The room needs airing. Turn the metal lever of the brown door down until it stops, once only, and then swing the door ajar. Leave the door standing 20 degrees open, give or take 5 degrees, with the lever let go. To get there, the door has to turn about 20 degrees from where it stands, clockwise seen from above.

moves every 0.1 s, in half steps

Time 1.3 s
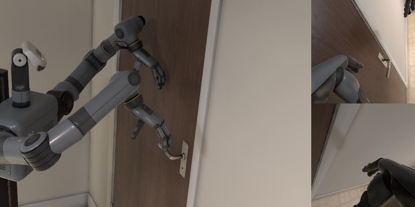C525 R509702612501600500594499466096t517487622i529606624m506607625r482607621e430687558 L501690703500600500406500535096t517513622i529394623m506393625r482393621e444696772

hold
R500496500 L500496500
R500488500e500488500 L500488500e500488500
R498476499e500476500 L500476500e500476500
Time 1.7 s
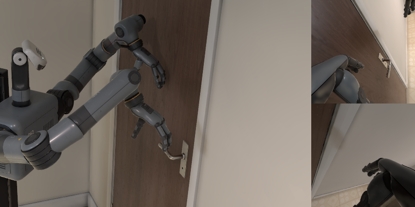C525 R509700612500600500594499466096t517487622i529606624m506607625r482607621e430686558 L501688703499600500406500535096t517513622i529394623m506393625r482393621e444695772

R498466499e500466500 L498466499e500466500
R498456499e499460502 L498456499e498458499
R499452502e501458502 L500452500e499454498
R500456500e501458502 L500456500e498456499
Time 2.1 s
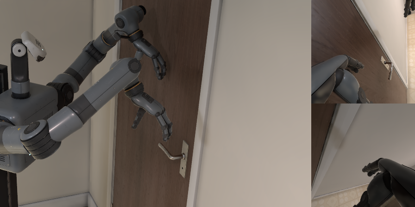C525 R509690612501600500594499466096t517487622i529606624m506607625r482607621e430678558 L501678703500600500406500535096t517513622i529394623m506393625r482393621e444686771

R500460500e500458500 L500460500e500460500
R500462500e500460500 L500462500e500462500
R500460500e500460500 L498458499e500460500
R500460500e500462500 L498460499e500462500
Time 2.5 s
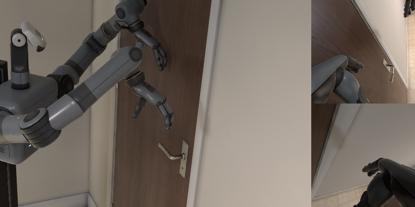C525 R509681612501600500594499466096t517487622i529606624m506607625r482607621e430669558 L501669703500600500406500535096t517513622i529394623m506393625r482393621e444676771

R500464500e500464500 L500466500e502466501
R500462500e500464500 L500464500e500464500
R500464500e500464500 L500462500e500462500
R500462500e500462500 L500462500e500462500
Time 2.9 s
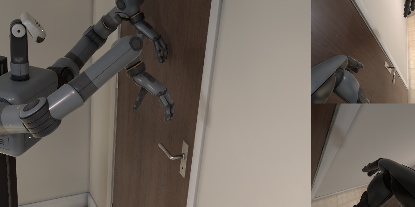C525 R509674612501600500594499466096t517487622i529606624m506607625r482607621e430660558 L501662703499600500406500535096t517513622i529394623m506393625r482393621e444668771

R498462499e500462500 L500462500e500462500
R498462499e500462500 L500462500e500462500
R500464500e501464498 L498464499e500464500
R500462500e500462500 L498462499e500462500
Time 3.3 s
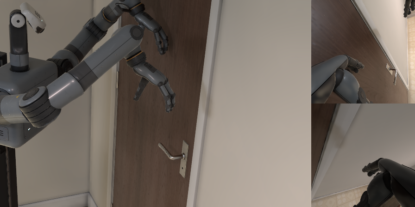C525 R509665612501600500594499466096t517487622i529606624m506607625r482607621e430652558 L501653703500600500406500535096t517513622i529394623m506393625r482393621e444660771

R500464500e500462500 L500462500e500462500
R501464498e501462498 L500464500e502464501
R500470500e499464496 L500470500e503470503
R500480500e499474496 L500480500e503480503
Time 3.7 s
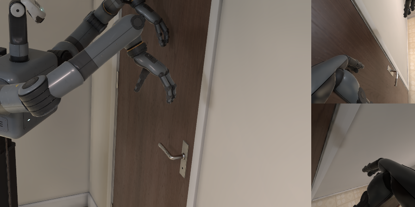C525 R509658612501600500594499466096t517487622i529606624m506607625r482607621e430644558 L501645703500600500406500535096t517513622i529394623m506393625r482393621e444652772

R500492500
hold
hold
hold
R498498499
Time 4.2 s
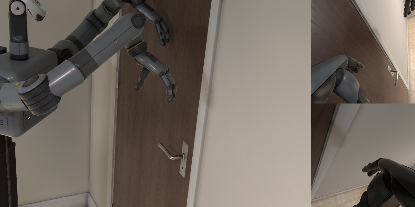C525 R509657612500600500594499466096t517487622i529606623m506607625r482607621e430642558 L501645703499600500406500535096t517513622i529394623m506393625r482393621e444651772

R499498498 L499500498
R499498489 L495510488493498504500
R499500477 L493522475483494507500
R499500456 L490534459472490510500
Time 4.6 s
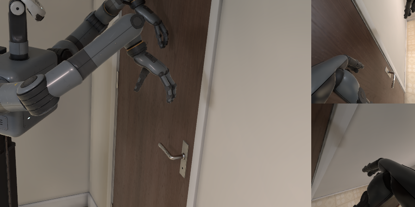C525 R509657609501600500594499466096t517487622i529606624m506607625r482607621e429643557 L500647700497600493406499533096t517513622i529394623m506393625r482393621e445653772

R500500437 L487542446464488516500
R500500425 L485550433456484522500
R500500418 L484558424447478523500
R499500422 L483562418441476528500
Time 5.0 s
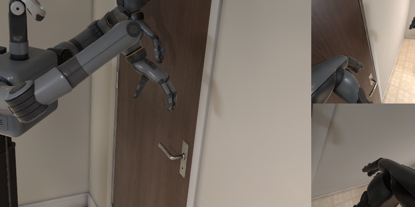C525 R509657596500600500594499466096t517487622i529606624m506607625r482607621e422645550 L497657687487593466403495524096t517513622i529394623m506393625r482393621e447665774

R499498435 L486560416438474531500
R500498452 L491558422438472533500e489578507
R499500468 L493556427438472533500e484576504
R498500485 L496554432437472535500e481576500
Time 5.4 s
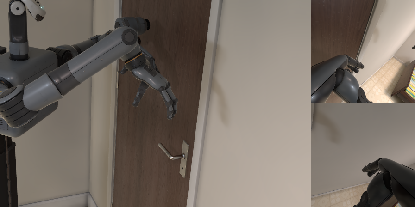C525 R509657582501600500594499466096t517487622i529606624m506607625r482607621e418647546 L494670665478557421403476509096t517513622i529394623m506393625r482393621e446682775

L499552435437474535500e477570499
L502552440438474538500e479566494
L504552447440474538500
L505554451438474538500
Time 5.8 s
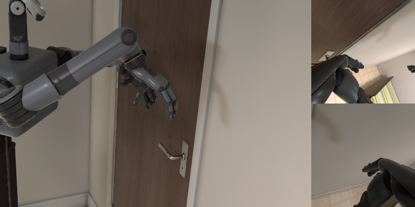C525 R509657582501600500594499466096t517487622i529606624m506607625r482607621e417647546 L494679651486509401413452508096t517513622i529394623m506393625r482393621e442697773

R500500500 L505552456438476538500
L506550460440480540500
L505546464440482540500
L506544468438484538500
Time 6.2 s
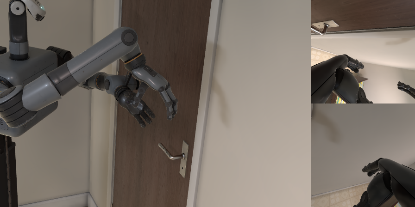C525 R509657582501600500594499466096t517487622i529606624m506607625r482607621e417647546 L496686642506461408428434523096t517513622i529394623m506393625r482393621e435718764

L504538474436486537500
L506534481436488537500
L507528485435490534500
L509526492433492534500
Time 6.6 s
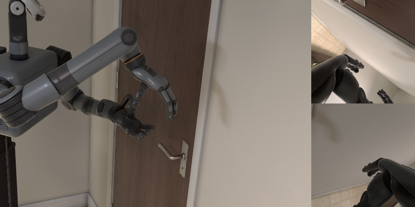C525 R509657582501600500594499466096t517487622i529606624m506607625r482607621e417647546 L498692638529426439444435552096t517513622i529394623m506393625r482393621e423735750

L510522501434494532500e514510481
L510520507433496528500e522508484
L511518512429498526500e522510477
L510518516428502524500e515514471
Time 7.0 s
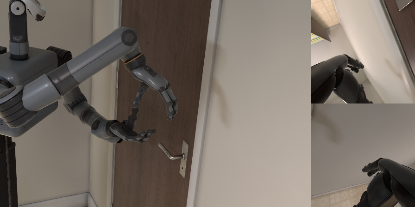C525 R509657582501600500594499466096t517487622i529606624m506607625r482607621e417647546 L501696640549415482456459580096t517513622i529394623m506393625r482393621e427737746

L509518519428504522500e508516467
L508520523429504520500
L508522528428504518500
L510526530426506515500
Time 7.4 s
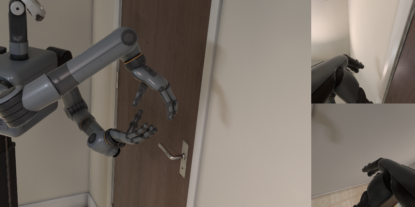C525 R509657582501600500594499466096t517487622i529606624m506607625r482607621e417647546 L504701647563426525463501593096t517513622i529394623m506393625r482393621e428740738

L509530532427508513500
L508534534425508513500
L506538533426508511500
L507540531427508507500
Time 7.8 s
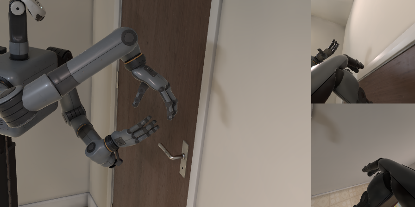C525 R509657582501600500594499466096t517487622i529606624m506607625r482607621e417647546 L506709655572456554467548581096t517513622i529394623m506393625r482393621e427743731

L508544534425508506500
L509548532424508504500
L510552530424508502500
L512554529426510502500
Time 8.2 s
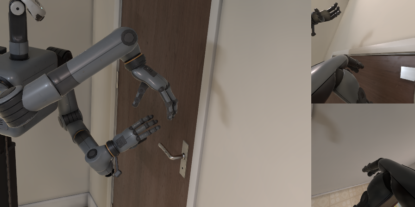C525 R509657582501600500594499466096t517487622i529606623m506607625r482607621e417647546 L509721662577495563469584544096t517513622i529394623m506393625r482393621e424745724

L514558529425510504500
L513558525430510504500
L515556519438510504500
L515550513448510505500
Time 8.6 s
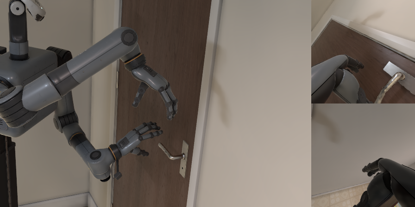C525 R509657582501600500594499466096t517487622i529606624m506607625r482607621e417647546 L513735667582529550468595498096t517513622i529394623m506393625r482393621e420746722

L514542509456510505500
L511530505469508505500
L505518504480506504500
L501510502491504503500
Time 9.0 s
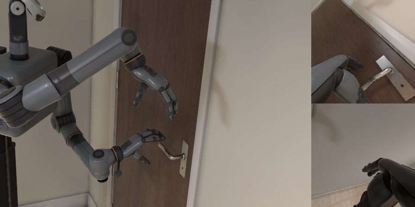C525 R509657582501600500594499466096t517487622i529606624m506607625r482607621e417647546 L515743668583543536463590477096t517513622i529394623m506393625r482393621e418746722

L502502501498502501500
hold
L500498500
hold
Lt517491502i501493497m500497500
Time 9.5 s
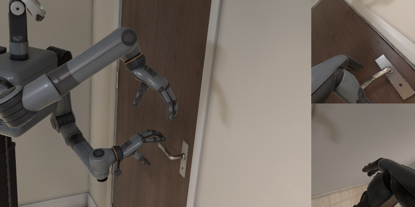C525 R509657582501600500594499466096t517487622i529606624m506607625r482607621e417647546 L516744668583544534463590476096t517513622i529394623m506393625r482393621e417746722

Lt548462497i502482491m500484497r499493497
Lt560431480i503470480m500468489r498480491
Lt541411460i503471477m500467485r497474486
Lt499416454i502481483m500471481r497473481
